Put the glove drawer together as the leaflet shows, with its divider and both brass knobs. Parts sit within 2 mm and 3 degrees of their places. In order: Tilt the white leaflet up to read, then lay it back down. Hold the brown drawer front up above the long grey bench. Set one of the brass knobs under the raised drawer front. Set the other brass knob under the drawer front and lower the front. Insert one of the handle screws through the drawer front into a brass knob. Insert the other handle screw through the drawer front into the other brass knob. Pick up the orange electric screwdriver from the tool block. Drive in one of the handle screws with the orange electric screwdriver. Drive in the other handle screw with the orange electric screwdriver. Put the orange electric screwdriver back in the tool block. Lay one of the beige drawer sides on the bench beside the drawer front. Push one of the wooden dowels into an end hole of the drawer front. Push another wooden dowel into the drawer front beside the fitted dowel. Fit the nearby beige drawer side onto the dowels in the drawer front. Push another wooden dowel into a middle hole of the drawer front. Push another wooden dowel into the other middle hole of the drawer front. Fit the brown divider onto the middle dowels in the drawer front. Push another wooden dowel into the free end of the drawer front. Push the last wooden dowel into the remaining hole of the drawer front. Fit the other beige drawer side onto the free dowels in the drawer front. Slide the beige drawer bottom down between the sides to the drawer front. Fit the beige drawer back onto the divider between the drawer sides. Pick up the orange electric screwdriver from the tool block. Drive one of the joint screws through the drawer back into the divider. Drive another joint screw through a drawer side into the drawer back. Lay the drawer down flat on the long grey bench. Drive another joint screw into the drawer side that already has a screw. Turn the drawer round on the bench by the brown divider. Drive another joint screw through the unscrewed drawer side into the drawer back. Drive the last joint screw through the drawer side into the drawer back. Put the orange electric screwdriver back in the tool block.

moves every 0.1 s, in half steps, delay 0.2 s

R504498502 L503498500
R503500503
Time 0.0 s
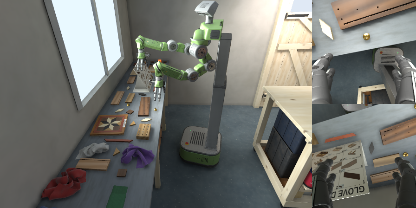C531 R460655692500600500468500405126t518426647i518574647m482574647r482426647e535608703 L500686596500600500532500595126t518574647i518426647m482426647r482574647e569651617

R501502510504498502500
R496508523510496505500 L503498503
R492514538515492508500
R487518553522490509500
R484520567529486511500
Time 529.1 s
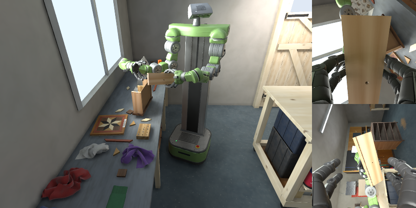C531 R471621573567501426499600500100t518442647i518559647m482559647r482442647e493647655 L518633556434537565501588452073t519546646i518457646m482457647r482546646e593634581

R605514445481478535500 L603534423448502494500
R619518437479476536500 L606532423448504494500
R622518440478476535500 L607528427449506493500
R619520443478478535500 L607526430451508491500
R618520444475480535500 L607522433454510489500
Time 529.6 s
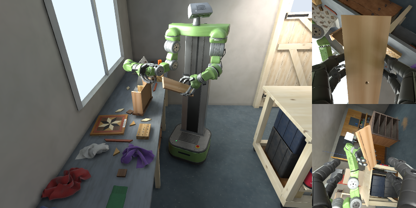C531 R491626563578509438475595482100t518442647i518559647m482559647r482442647e497648649 L543643535437565542504557418073t519546646i518457646m482457647r482546646e604627579

R618520447475482535500 L605520434457512486500
R619520449476484533500 L608516434458516485500
R619520449476486533500 L611514437461518482500
R621520447473486533500 L614512440465520481500
R622520449473486533500 L615510444470522479500
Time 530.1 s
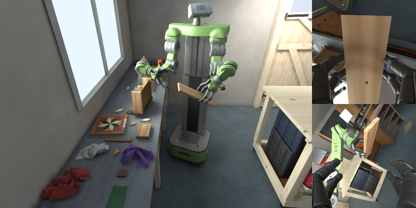C531 R522631549583522449453577457100t518442647i518559647m482558647r482442647e507651640 L571649516448583520497522402073t519546646i518457646m482457647r482546646e613622577

R622520451473486533500 L616506446474522478500
R620518453475484535500 L618504447477524475500
R620520453475484535500 L619500451480526475500
R620522453476486533500 L619496454482526475500
R620524453475488532500 L619494457485528475500
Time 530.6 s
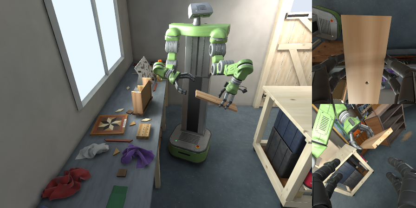C531 R554637535581536454442548435100t518442647i518559647m482558647r482442647e519651631 L602653501468594508479501402073t519546646i518457646m482457647r482546646e621618570

R620522453475488532500 L620490458487530474500
R615522455474488530500 L616488465488528476500e532484467
R606520461475488529500e533496477 L610486471489526477500e532482473
R590516470477492525500e530492483 L593488479494524479500e528486477
R570508478482494519500 L571486485495518483500
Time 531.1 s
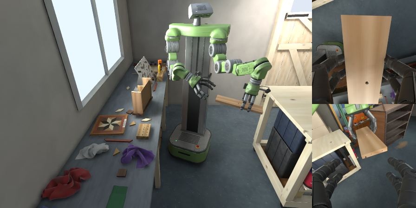C531 R585645523575549455442515420100t518442647i518559647m482558647r482442647e534649621 L633652489490599502455498411073t519546646i518457646m482457647r482546646e630614562

R543504487490496512500 L544490494496512490500
R517500495494500505500 L517492501
R501498501 L501494504
hold
hold
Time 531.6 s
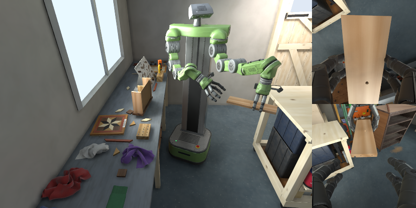C531 R598647518571552453445499417100t518442647i518559647m482558647r482442647e542646617 L647650485500600500445500417073t519546646i518457646m482457647r482546646e635612558

hold
hold
R496498504 L496496507
L493496507
R494498505
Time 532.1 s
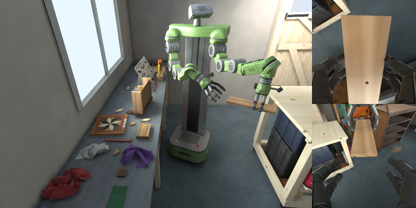C531 R598647518571552452444499417100t518442647i518559647m482558647r482442647e542646618 L647650485500600500445500417073t519546646i518457646m482457647r482546646e635612558

hold
hold
hold
B499500498
B498499492
B495497483
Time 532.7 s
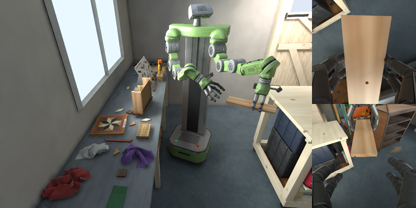C531 R597647518571552452444499417100t518442647i518559647m482558647r482442647e542647618 L646650485500600500445500417073t519546646i518457646m482457647r482546646e635612558

B492495475
B490494467
B488493459
B485492451
R500498503 B482491444
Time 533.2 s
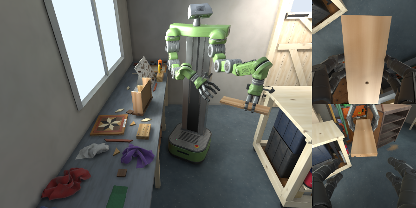C531 R586647521567552448439499421100t518442647i518559647m482558647r482442647e538647624 L633650485500600500439500421073t519546646i518457646m482457647r482546646e626612559

B481491438
B479490432
B478489427
B476488423
L500494508 B475488420
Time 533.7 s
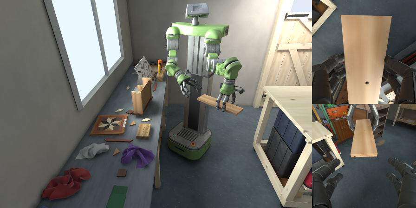C531 R555647534555552435424499435100t518442647i518559647m482558647r482442647e529647645 L594650490500600500424500435073t519546646i518457646m482457647r482546646e602612563

B474487417
B474487414
B473487413
B473487413
B473487414
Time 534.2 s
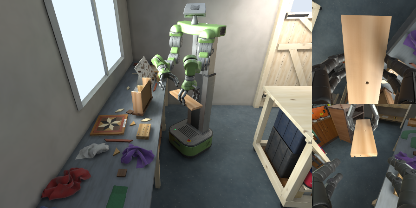C531 R517647564534552422408499460100t518442647i518559647m482558647r482442647e524647678 L540650510500600500409500460073t519546646i518457646m482457647r482546646e570612578

B474488415
B474488418
L504496504500500500500 B476488421
B477488425
B478489429
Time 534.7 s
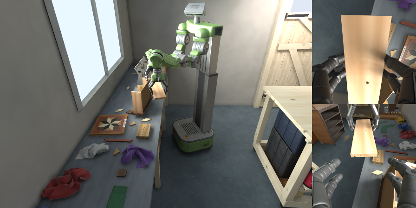C531 R487647606508552415401499490100t518442647i518559647m482558647r482442647e529647711 L494650547500600500401500490073t519546646i518457646m482457647r482546646e542612602

B480490435
B482491441
B484492448
B486493455
B489494463
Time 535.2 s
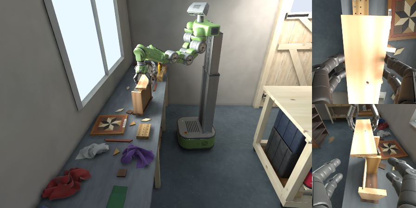C531 R474647645487552416401499515100t518442647i518559647m482558647r482442647e541647737 L466650587500600500401500514073t519546646i518457646m482457647r482546646e526612628

B491495471
B494496479
B496498487
hold
hold
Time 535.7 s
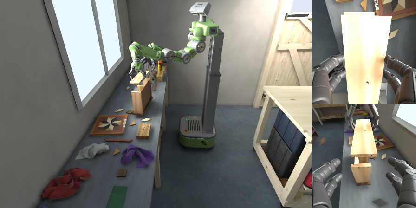C531 R471647665476552418404499527100t518442647i518559647m482558647r482442647e549647748 L456650609500600500404500527073t519546646i518457646m482457647r482546646e521612642

hold
hold
hold
hold
R507524496500498500500 L517498492496498504500
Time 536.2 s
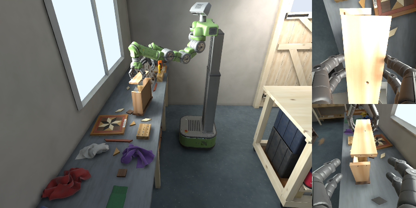C531 R471647666476552418404499528100t518442647i518559647m482558647r482442647e550647749 L455650610500600500404500528073t519546646i518457646m482457647r482546646e521612643

R509554489 L528502480494496505500
R512580483500496500500 L529512473493496504500
R513582482499496501500 L521518475496496501500
R512574486499496501500 L512526486
R509552492 L506526497500498500500
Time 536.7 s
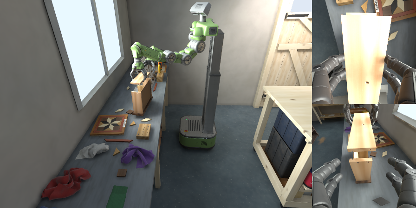C531 R472656664477552418404499526100t518442647i518559647m482558647r482442647e552650749 L458651606498600496403499526073t519546646i518457646m482457647r482546646e524617642

R506528497 L504516504
hold
hold
hold
hold
